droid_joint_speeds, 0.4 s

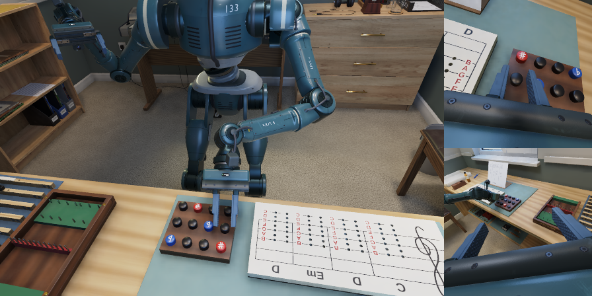R joints -19 41 74 134 -65 85 -27, 294 -360 1099, 75 59 -31, 64 -76 10, 110. L joints 49 21 -64 87 3 -68 -113, 632 99 819, 81 5 -58, 6 -100 0, 30. Torso joints 342. Base. Camera 1001 184 1349, -76 -16 -63, -16 99 -6

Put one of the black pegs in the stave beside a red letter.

[0.00, 0.00, 0.00, 0.00, 0.00, 0.00, 0.00, 0.00, -0.03, -0.01, -0.02, -0.06, -0.04, 0.06, 0.03, 0.72, 0.000, 0.000, 0.000, 0.000]
